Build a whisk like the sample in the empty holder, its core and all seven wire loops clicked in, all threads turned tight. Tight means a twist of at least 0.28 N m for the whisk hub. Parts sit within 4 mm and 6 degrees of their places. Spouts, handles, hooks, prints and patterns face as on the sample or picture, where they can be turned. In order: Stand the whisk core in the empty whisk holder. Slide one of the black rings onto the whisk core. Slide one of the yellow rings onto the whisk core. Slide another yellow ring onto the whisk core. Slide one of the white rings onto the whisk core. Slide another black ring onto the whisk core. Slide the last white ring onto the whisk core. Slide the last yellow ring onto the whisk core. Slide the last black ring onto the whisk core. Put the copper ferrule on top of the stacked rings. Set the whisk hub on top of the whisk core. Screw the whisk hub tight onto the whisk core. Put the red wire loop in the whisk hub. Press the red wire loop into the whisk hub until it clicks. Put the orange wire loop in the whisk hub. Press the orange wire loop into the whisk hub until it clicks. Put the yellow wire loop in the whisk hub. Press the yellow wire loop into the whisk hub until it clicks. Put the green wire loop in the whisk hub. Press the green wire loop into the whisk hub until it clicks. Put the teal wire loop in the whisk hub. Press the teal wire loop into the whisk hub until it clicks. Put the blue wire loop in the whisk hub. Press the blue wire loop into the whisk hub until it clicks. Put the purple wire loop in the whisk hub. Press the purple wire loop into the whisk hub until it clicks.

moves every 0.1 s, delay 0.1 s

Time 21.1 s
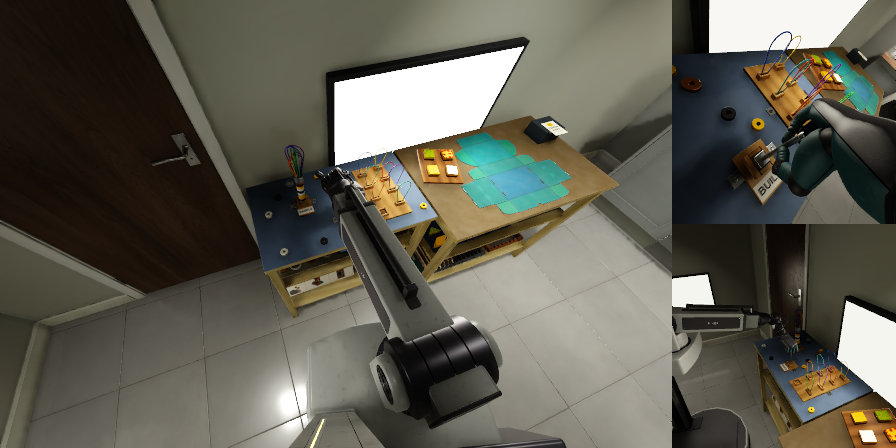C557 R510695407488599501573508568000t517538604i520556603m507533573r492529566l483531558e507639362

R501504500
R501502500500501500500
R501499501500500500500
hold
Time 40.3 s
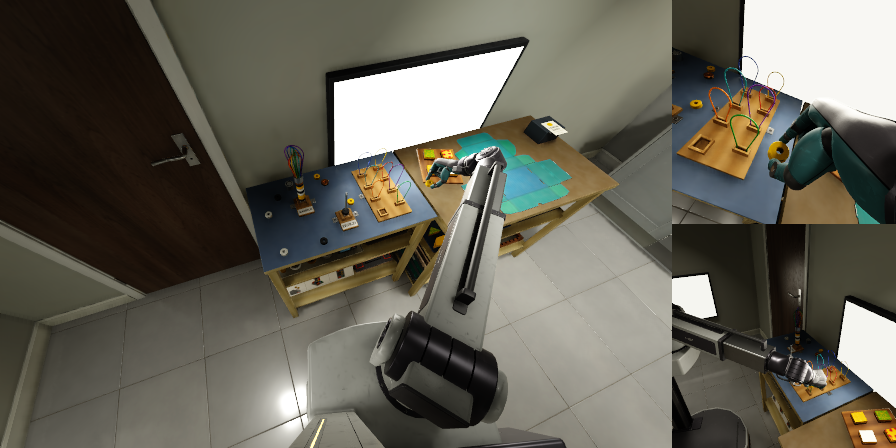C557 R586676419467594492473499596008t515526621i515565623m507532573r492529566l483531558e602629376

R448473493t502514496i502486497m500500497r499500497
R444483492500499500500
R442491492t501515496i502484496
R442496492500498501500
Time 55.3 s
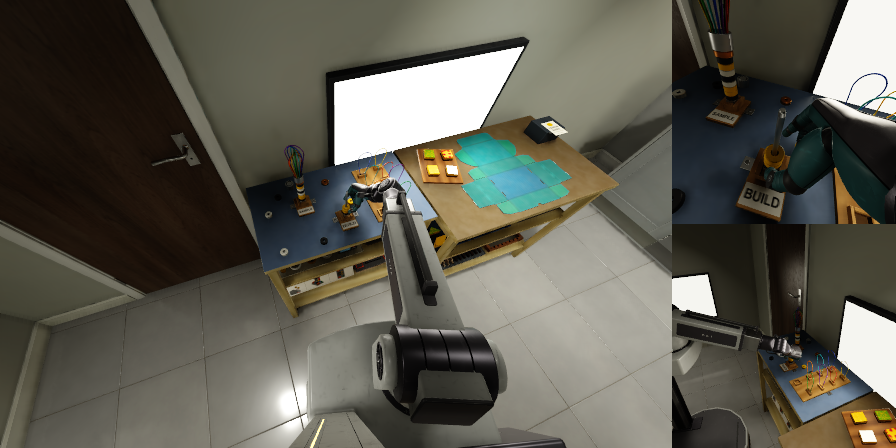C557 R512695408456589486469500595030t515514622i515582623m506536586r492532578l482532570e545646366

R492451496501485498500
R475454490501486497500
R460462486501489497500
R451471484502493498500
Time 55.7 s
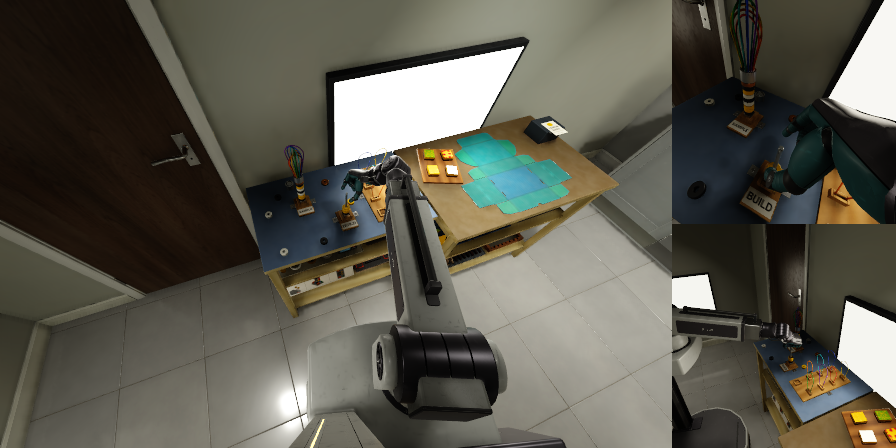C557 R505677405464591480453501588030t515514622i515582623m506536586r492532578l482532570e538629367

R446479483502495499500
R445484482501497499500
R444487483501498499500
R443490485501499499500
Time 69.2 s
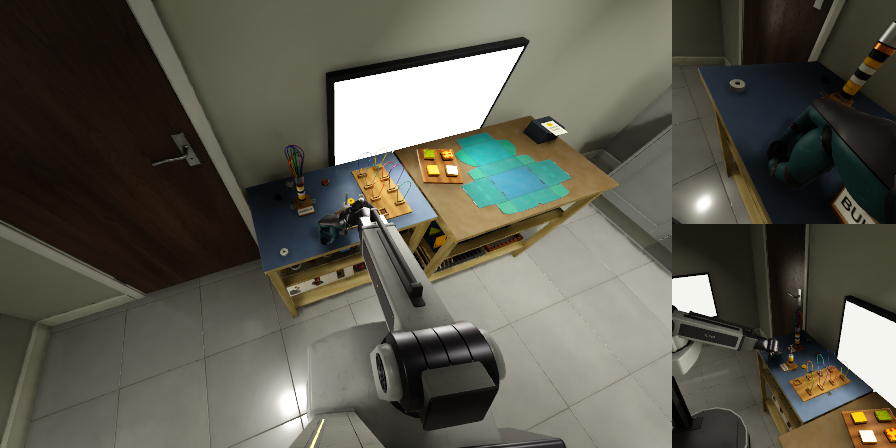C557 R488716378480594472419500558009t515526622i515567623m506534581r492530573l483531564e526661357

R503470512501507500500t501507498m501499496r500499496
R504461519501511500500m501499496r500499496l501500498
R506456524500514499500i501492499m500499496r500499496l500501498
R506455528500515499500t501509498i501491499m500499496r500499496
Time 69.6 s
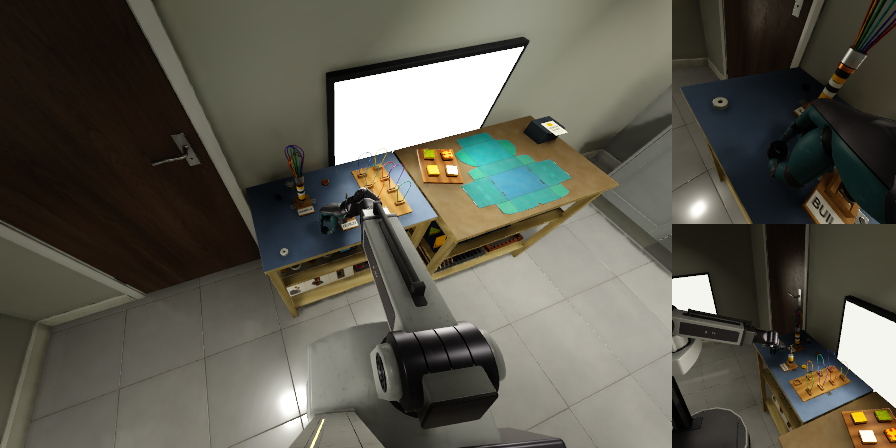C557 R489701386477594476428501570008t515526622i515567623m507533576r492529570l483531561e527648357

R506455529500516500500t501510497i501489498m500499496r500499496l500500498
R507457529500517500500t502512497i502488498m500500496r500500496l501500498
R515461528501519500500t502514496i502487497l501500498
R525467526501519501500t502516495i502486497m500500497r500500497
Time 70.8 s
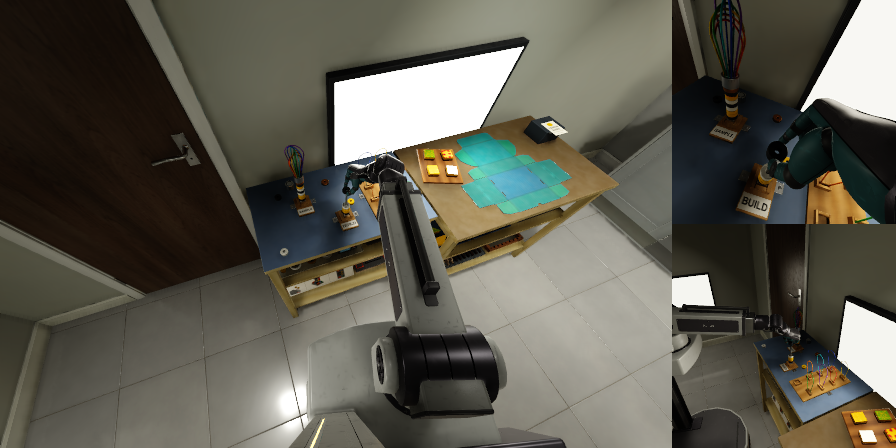C557 R509676407467594491475500597008t516525622i515565623m507532570r492529565l483531557e538628361

R501501501t500508498m500501503r499501500l501500503
R502504503l501500503
R502507504
R502509503
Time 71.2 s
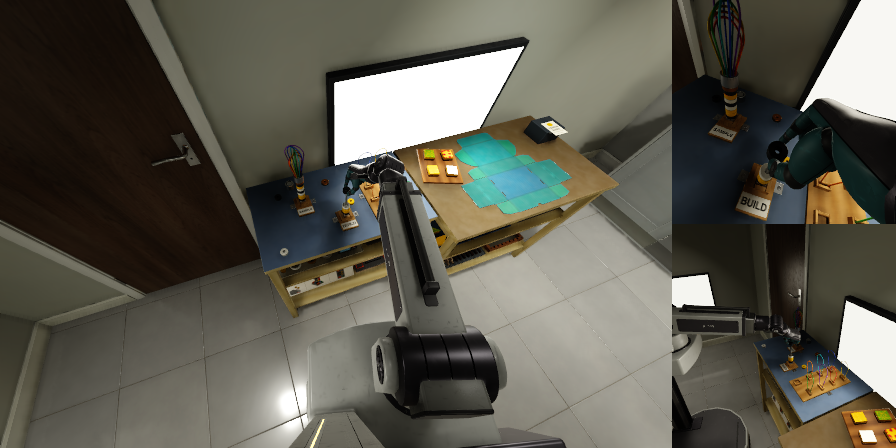C557 R510678408467594491475500597009t515526622i515566623m507533573r492529566l483531559e538629362

R501512501
R501518501
R500524501m500500501r500500499
R500530501
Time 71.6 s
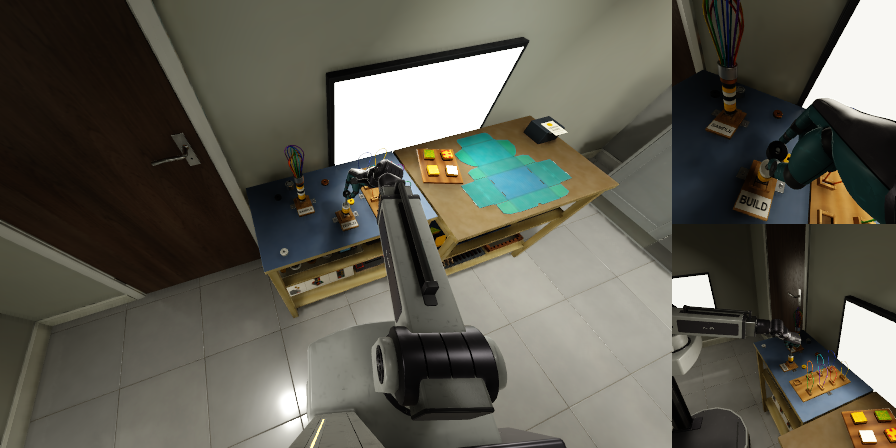C557 R510685408467594491474500597009t515525622i515565623m507533573r492529566l483531559e538636362

R501531501
R501525501
R501516501
R501508501
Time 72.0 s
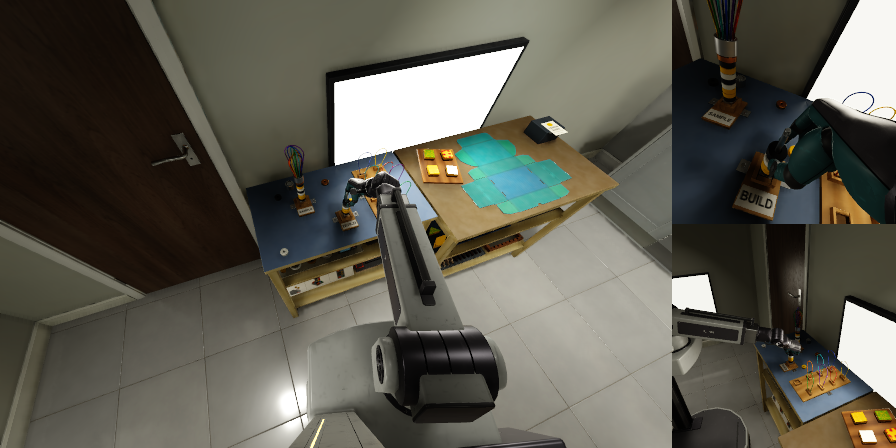C557 R510696408467594491474500597009t515525622i515565623m507533574r492529566l483531559e538644363

hold
R500500501
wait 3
Rt500504499i500498500r500500499l500500501
Rt499500500i500501500r500500501l501500500
Rt500499500r499500500l501500500
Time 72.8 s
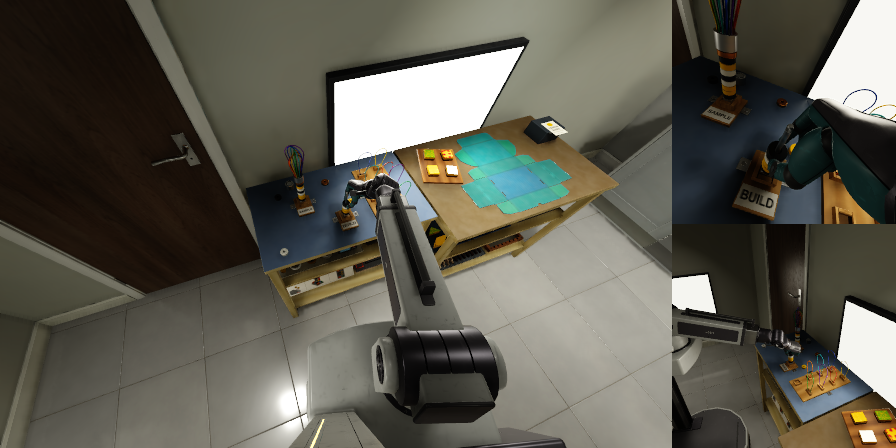C557 R510696408467594491474500597010t515525622i515566623m507533574r492529567l483531559e538645363

Rr500500499l501500500
Rt500499500i500501500r500500499l500501500
Ri500502500l500500501
Rt500495500i500505500m500500501r500500501
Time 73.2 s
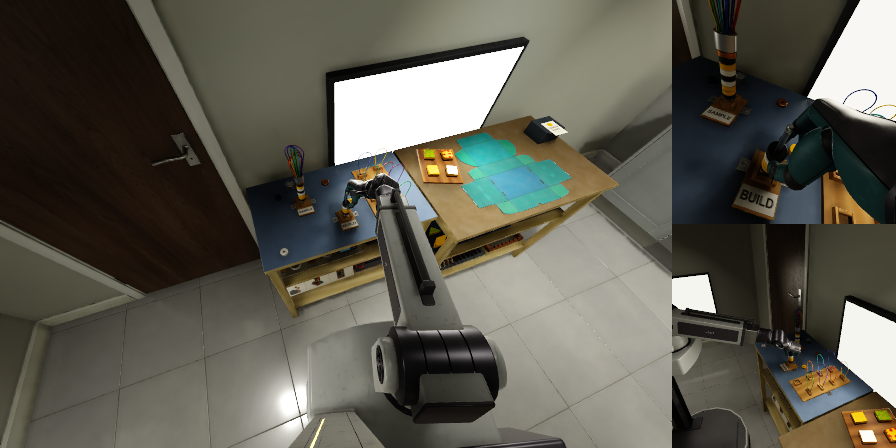C557 R510696408467594491474500597012t515523622i515567623m507533574r492529567l483531559e538645363

Rt500493500i500510500m500501503r500500504l500501504
Rt500491500i500512500m499503505r499501507l500501507
Rt500493500i500510500m499502509r499501507l500501505
Rt500496500m500500506r499502506l500501504
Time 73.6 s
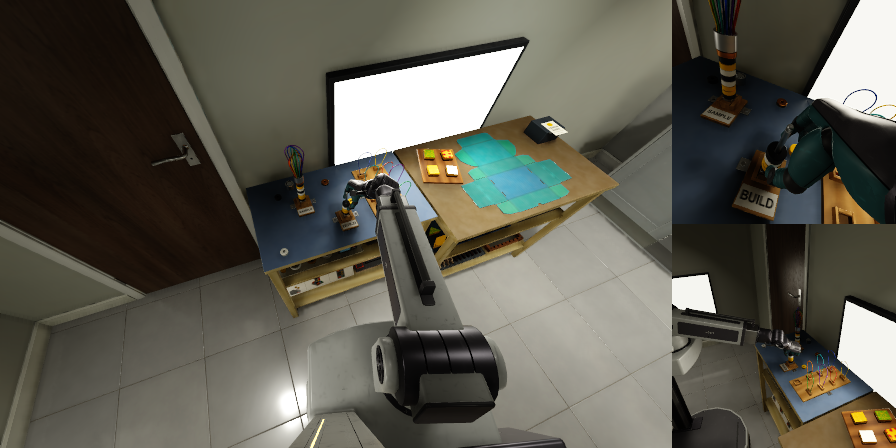C557 R510696408467594491474500597028t515514622i515580623m506535580r492530574l482532565e538645363

Rt500499500m500501504r500501503
R504495500500499500500m500501503r500501502l500501505
R509486497500498500500
R517477492500495500500r500500501l500500503
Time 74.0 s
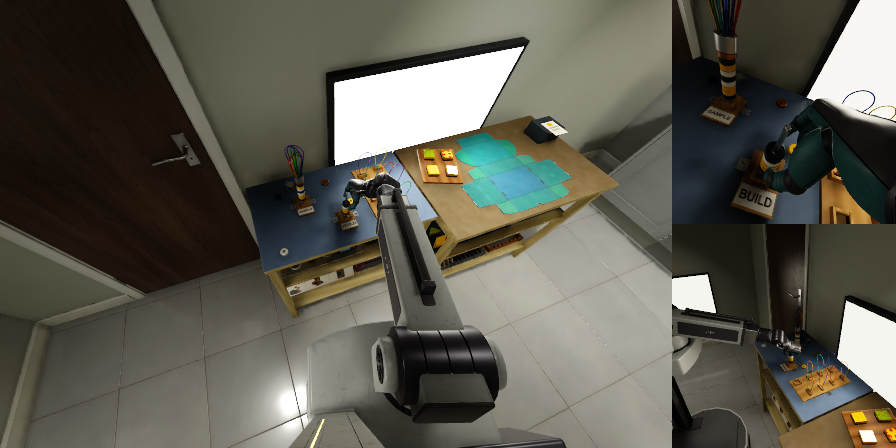C557 R513692407467594491472500596031t515513622i515582623m506536585r491531578l482533569e540642362

R527470486499491500500m500500502
R528469482499487501500
R520474479499484501500l500500501
R501483477498483501500
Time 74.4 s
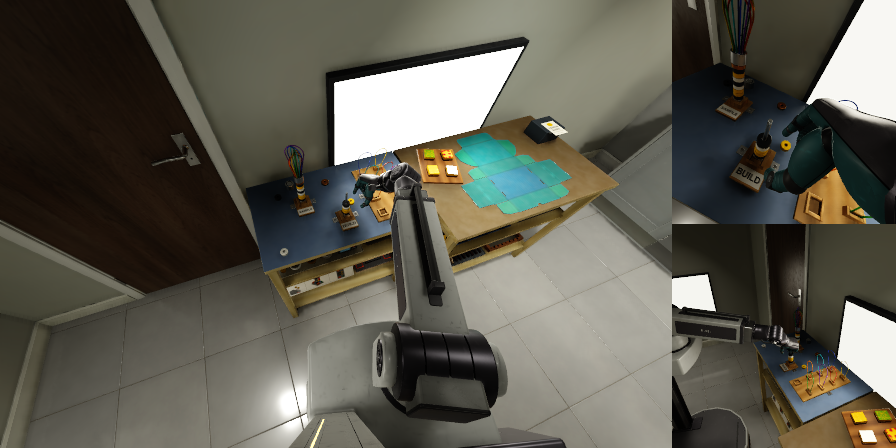C557 R522681399469594485456500590031t515513622i515582623m506536587r491531579l482532570e551632359

R478493478498483500500
R461502481498484500500
R452508484499486500500
R447512485499488501500
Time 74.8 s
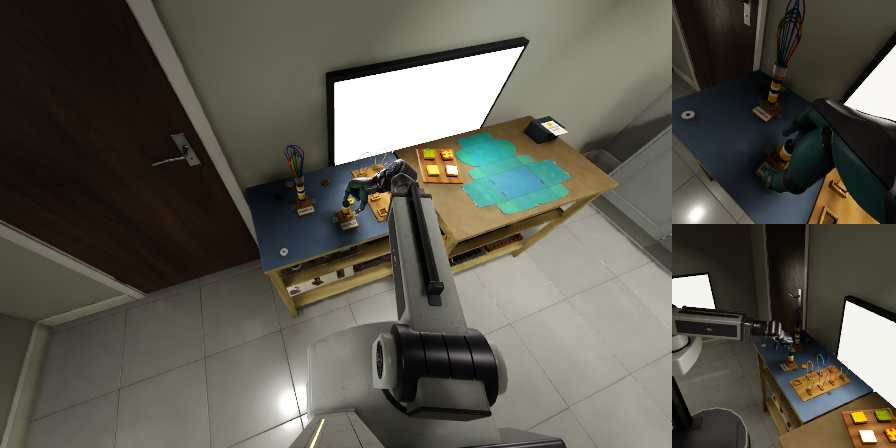C557 R505681389474594476435502576031t515513622i515582623m506536587r491531579l482532570e541632358

R446515485499489501500
R447518485499491501500
R448519485500492500500
R449521483500493500500
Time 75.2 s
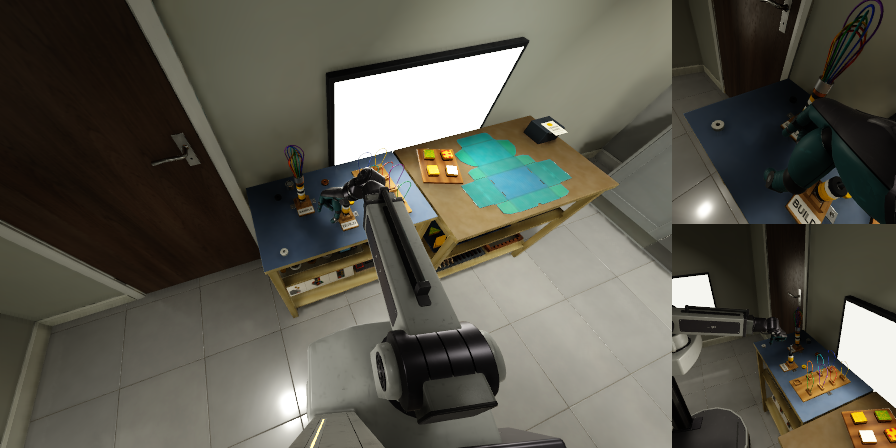C557 R482689382478593472425502566031t515513622i515582623m506536587r491531579l482532570e524637357

R450523481500494501500
R453526479501495501500
R455528478501496501500
R458529478501496501500
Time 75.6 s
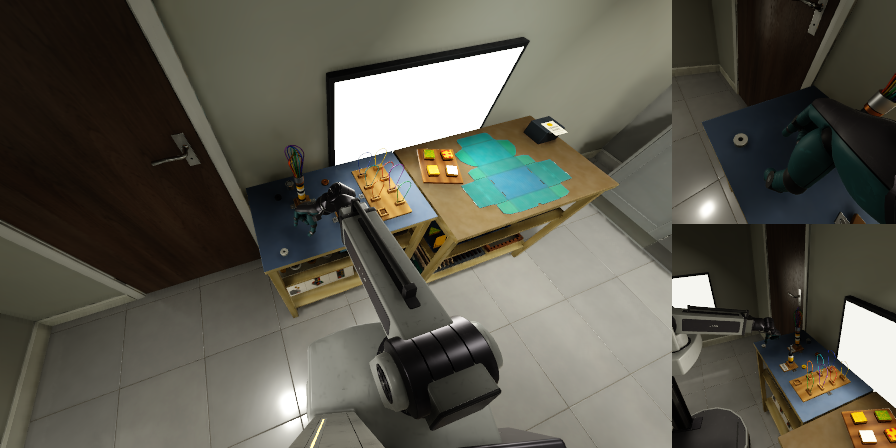C557 R464699374480594471420502561031t515513622i515582623m506536587r491531579l482532570e507646352

R463531478501497501500
R472530481501498501500
R483525488
R492517495501500500500
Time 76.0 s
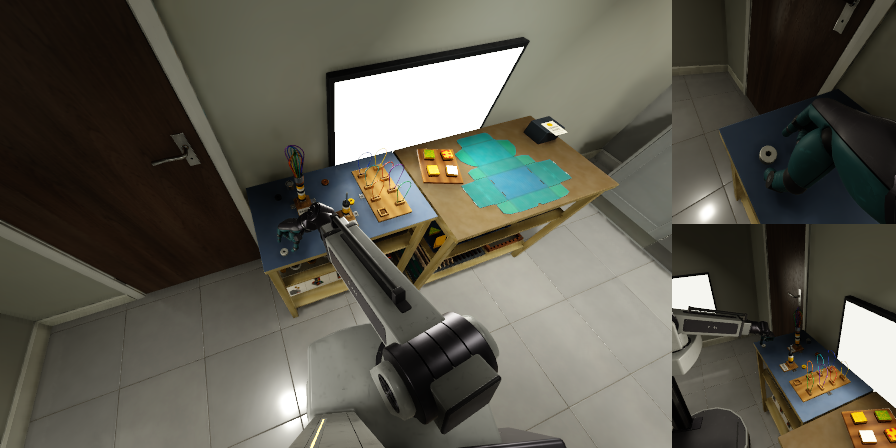C557 R451711366480594472418500558031t515513622i515582623m506536587r491531579l482532570e497656347

R498507499
hold
hold
hold
R499506501t500503500
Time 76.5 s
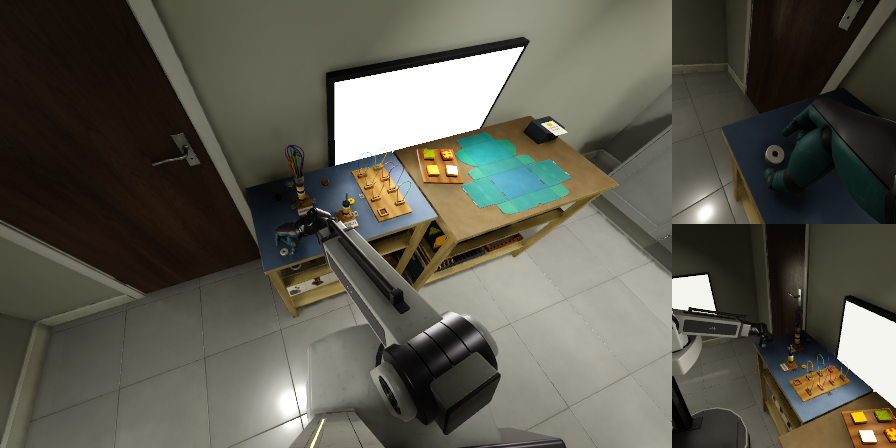C557 R450713365481594472418500558031t515513622i515582623m506536587r491531579l482532570e496658346

R498513501t500507500i500496500
R499514501t500510500i500492500
R500510500t500509500i500491500
R501505500i500492500
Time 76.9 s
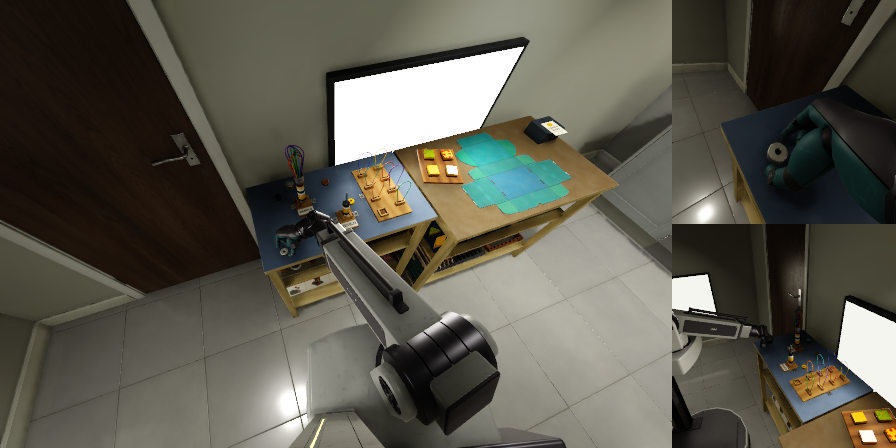C557 R449718366480594472418500558020t515521622i515576623m506536587r491531579l482532570e495662346

R501502501i500492500
Rt500504499i500492499
Ri500493499
Rt499500500i500499500
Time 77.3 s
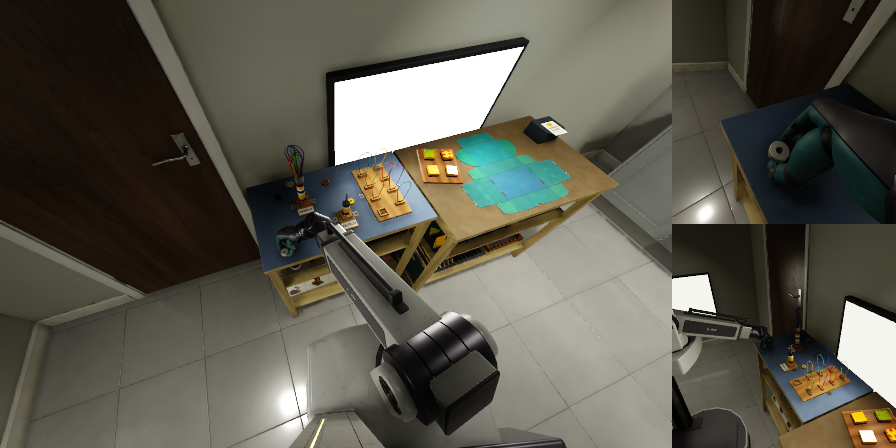C557 R449719365481594472418500558012t516525622i515567623m506536587r491531579l482532570e495663347

Rt500506498i501495499m500500499r500500498l501500500
Rt500512497i501489498m500498496r500499496l501499497
Rt501516496i502485497l501499496
R501498501t501512497i502488498m500498496r500499496l502499496
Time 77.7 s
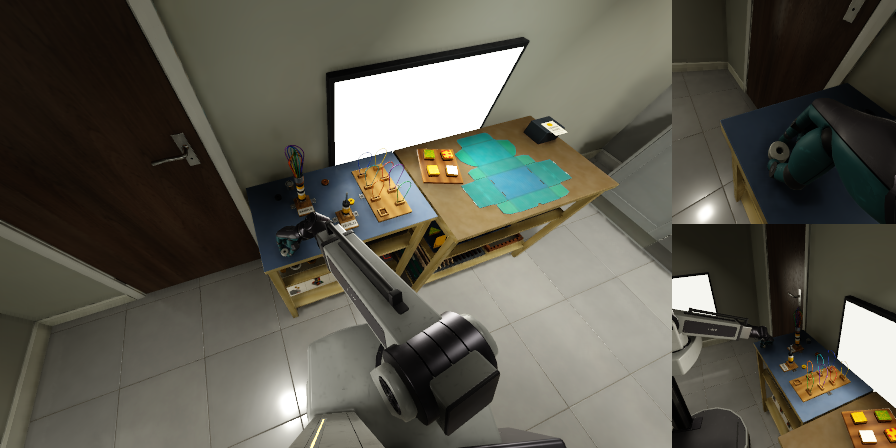C557 R449719365481594472418500558009t516526622i515566623m506535584r491531577l482531568e495663347

R504491504500501501500t500507498i501493499m500498496r500499496l502500496
R509481509499503501500t500505498i501495499m500498496r500499496l501499496
R518472517499507500500m500499496r500499496l501500497
R528467527500510500500m500499496r500499496l500500497
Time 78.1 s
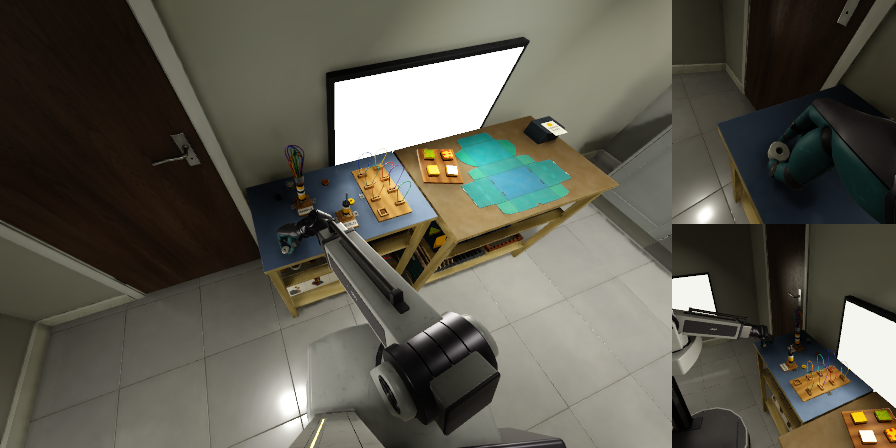C557 R452713368479594472420500560009t516525622i516566623m507533580r492530572l484530563e499656348

R534466532500512500500t500507499i501493499r500499496
R537468534500514500500t500508499i501492499m500500496r500499496l500500498
R539469534500515500500t500510498i501490498m500500497r500499496l500500498
R541468533500515500500t500511497i501488498m500500497r500500496l500500498
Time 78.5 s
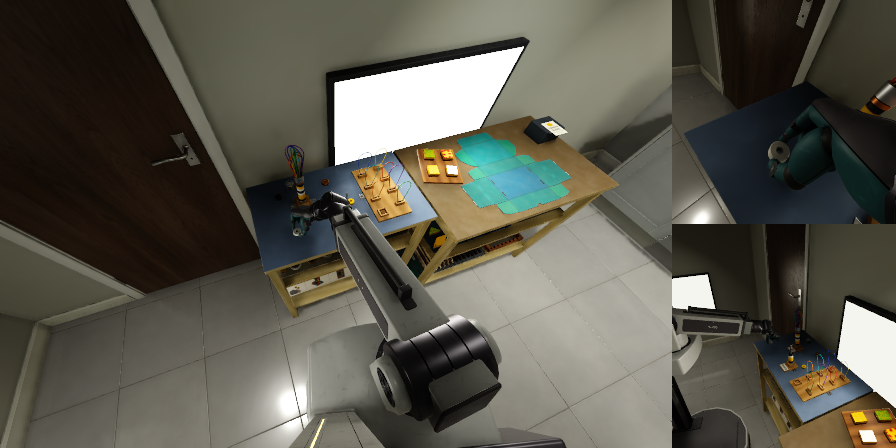C557 R469697384473594478436500577008t515526622i516566623m507532575r492528568l483531559e511645353

R542468531500514500500t501513496i502487497m500500497
R544470529500514499500t501514496i502486497m500500497r500500497
R546472527500515499500m500500497r500500497
R548474526500515500500l501500500
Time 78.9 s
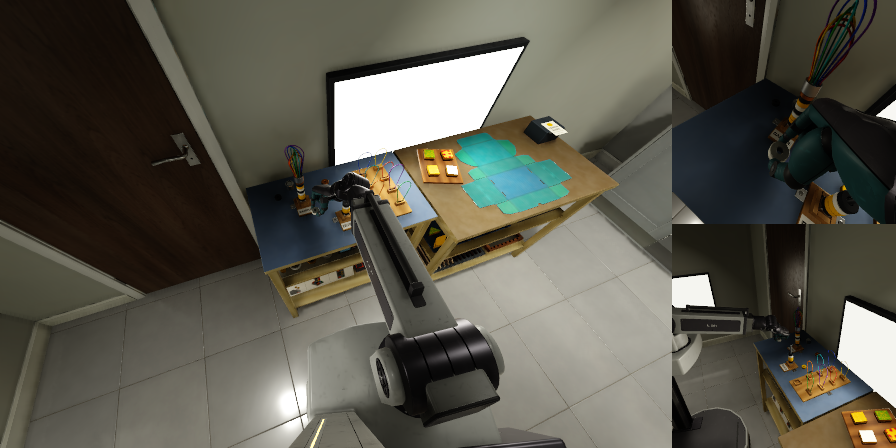C557 R485685395470594483452500588008t515526622i516565623m507532572r492528565l483531557e524634357

R549479525500514500500
R547484523500513500500
R537493518500510500500
R525501512500506499500
